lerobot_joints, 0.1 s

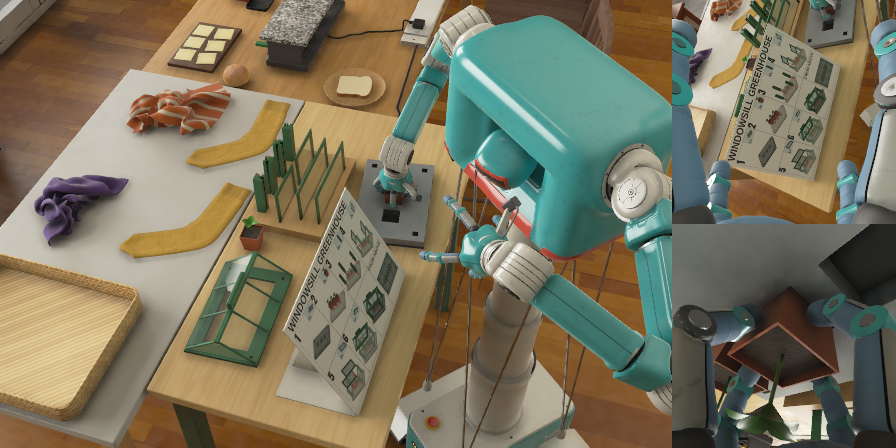R joints -25 46 -30 119 16 -89 75, 104 -404 53, -16 -27 -95, 79 -62 4, 43, tips 0 -27 123, 29 0 124, 0 29 123, -30 0 123. L joints 39 67 -20 129 -56 64 -118, 313 145 518, -11 -85 -51, -99 5 13, 126, tips 0 73 123, 73 0 123, 0 -73 123, -73 0 123. Torso joints 663. Base. Camera 920 878 1564, -30 -61 -73, -88 48 -3
{"right_j1.pos": -25.4, "right_j2.pos": 45.5, "right_j3.pos": -29.9, "right_j4.pos": 118.7, "right_j5.pos": 15.7, "right_j6.pos": -88.9, "right_j7.pos": 74.8, "right_grip.pos": 34, "right_thumb_x.pos": 0.0, "right_thumb_y.pos": -27.0, "right_thumb_z.pos": 123.2, "right_index_x.pos": 29.2, "right_index_y.pos": 0.0, "right_index_z.pos": 123.6, "right_middle_x.pos": 0.0, "right_middle_y.pos": 29.3, "right_middle_z.pos": 123.2, "right_ring_x.pos": -30.2, "right_ring_y.pos": 0.0, "right_ring_z.pos": 123.1, "left_j1.pos": 39.0, "left_j2.pos": 67.0, "left_j3.pos": -20.4, "left_j4.pos": 129.2, "left_j5.pos": -56.3, "left_j6.pos": 64.1, "left_j7.pos": -118.3, "left_grip.pos": 100, "left_thumb_x.pos": 0.0, "left_thumb_y.pos": 72.7, "left_thumb_z.pos": 123.1, "left_index_x.pos": 72.8, "left_index_y.pos": 0.0, "left_index_z.pos": 123.1, "left_middle_x.pos": 0.0, "left_middle_y.pos": -72.8, "left_middle_z.pos": 123.1, "left_ring_x.pos": -72.8, "left_ring_y.pos": 0.0, "left_ring_z.pos": 123.1, "t1.pos": 663.2, "forward.pos": 0.0, "left.pos": 0.0, "turn_left.pos": 0.0}

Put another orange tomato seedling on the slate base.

{"right_j1.pos": -25.4, "right_j2.pos": 45.5, "right_j3.pos": -29.9, "right_j4.pos": 118.7, "right_j5.pos": 15.8, "right_j6.pos": -89.0, "right_j7.pos": 74.8, "right_grip.pos": 37, "right_thumb_x.pos": 0.0, "right_thumb_y.pos": -29.5, "right_thumb_z.pos": 123.2, "right_index_x.pos": 31.7, "right_index_y.pos": 0.0, "right_index_z.pos": 123.6, "right_middle_x.pos": 0.0, "right_middle_y.pos": 31.8, "right_middle_z.pos": 123.3, "right_ring_x.pos": -32.7, "right_ring_y.pos": 0.0, "right_ring_z.pos": 123.1, "left_j1.pos": 39.0, "left_j2.pos": 67.0, "left_j3.pos": -20.4, "left_j4.pos": 129.1, "left_j5.pos": -56.3, "left_j6.pos": 64.1, "left_j7.pos": -118.3, "left_grip.pos": 100, "left_thumb_x.pos": 0.0, "left_thumb_y.pos": 72.7, "left_thumb_z.pos": 123.1, "left_index_x.pos": 72.8, "left_index_y.pos": 0.0, "left_index_z.pos": 123.1, "left_middle_x.pos": 0.0, "left_middle_y.pos": -72.8, "left_middle_z.pos": 123.1, "left_ring_x.pos": -72.8, "left_ring_y.pos": 0.0, "left_ring_z.pos": 123.1, "t1.pos": 663.2, "forward.pos": 0.0, "left.pos": 0.0, "turn_left.pos": 0.0}
